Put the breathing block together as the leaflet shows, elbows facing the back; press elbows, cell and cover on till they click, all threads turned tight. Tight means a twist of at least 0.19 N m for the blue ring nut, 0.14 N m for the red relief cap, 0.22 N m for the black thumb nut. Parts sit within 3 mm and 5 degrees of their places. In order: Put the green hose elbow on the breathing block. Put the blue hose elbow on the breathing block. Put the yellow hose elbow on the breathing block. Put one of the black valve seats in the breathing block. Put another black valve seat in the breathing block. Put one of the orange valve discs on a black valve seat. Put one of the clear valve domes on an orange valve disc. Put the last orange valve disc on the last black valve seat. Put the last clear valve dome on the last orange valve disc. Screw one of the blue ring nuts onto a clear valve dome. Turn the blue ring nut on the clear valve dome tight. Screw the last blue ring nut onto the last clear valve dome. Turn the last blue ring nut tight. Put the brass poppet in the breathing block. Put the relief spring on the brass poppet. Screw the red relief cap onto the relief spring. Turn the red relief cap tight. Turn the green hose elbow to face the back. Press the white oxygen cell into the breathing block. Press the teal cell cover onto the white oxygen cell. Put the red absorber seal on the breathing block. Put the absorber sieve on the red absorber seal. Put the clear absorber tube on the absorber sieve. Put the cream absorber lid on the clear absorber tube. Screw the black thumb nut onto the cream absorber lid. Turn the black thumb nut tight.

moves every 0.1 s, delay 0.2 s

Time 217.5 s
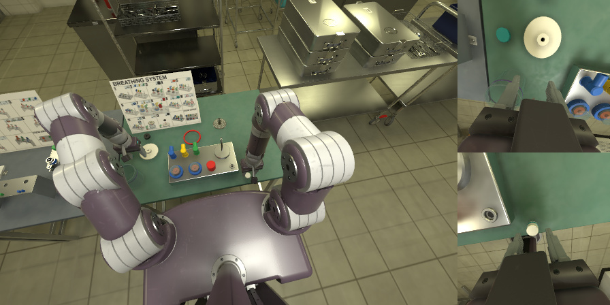C562 R526706330500600500598500520049e528579321 L389693348500600500598500519056e409577315

R500520498
R500515499
R500510500
R501505499
R501501500
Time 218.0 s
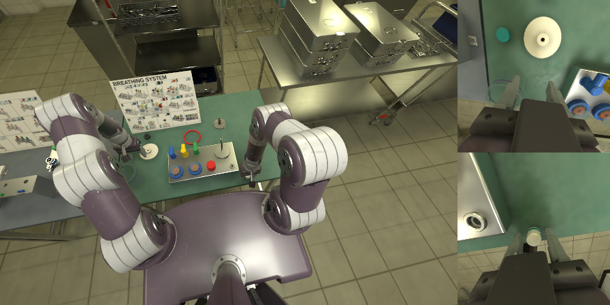C562 R525717329500600500598500520049e528589320 L389693348500600500598500519056e409577315

hold
hold
R500500499500500500469
hold
hold
R501499499
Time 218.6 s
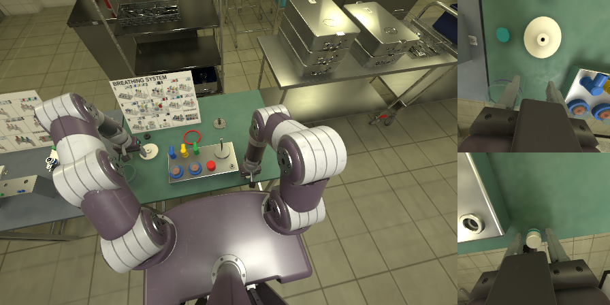C562 R525718329500600500598500520046e528591320 L389693348500600500598500519056e409577315

hold
R501498499
R501492499
R501483499500501500500
R500469500500507500500
R500457499500512500500
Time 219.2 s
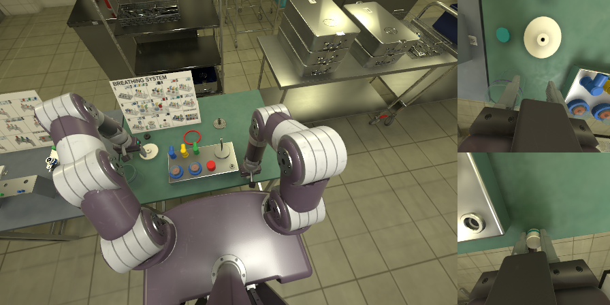C562 R525716329500600500598500520027e528590320 L389693348500600500598500519056e409577315

R500450499500515500500
R501452498499515500500
R501464498499512500500
R501478499499507500500
R501490499
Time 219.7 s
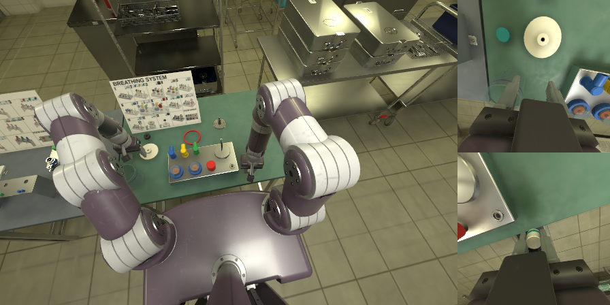C562 R525695329500600501600500500027e528568320 L389693348500600500598500519056e409577315

R501497499500501500500
hold
hold
B501501500
B506507500
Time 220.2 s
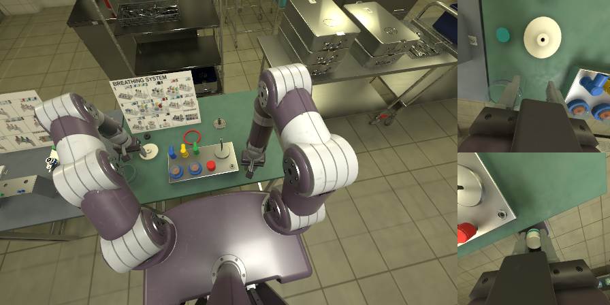C562 R525689329500600500600500493027e528562320 L389693348500600500598500519056e409577315

B515519501
B524531501
B530539501
B532541501
B530537501
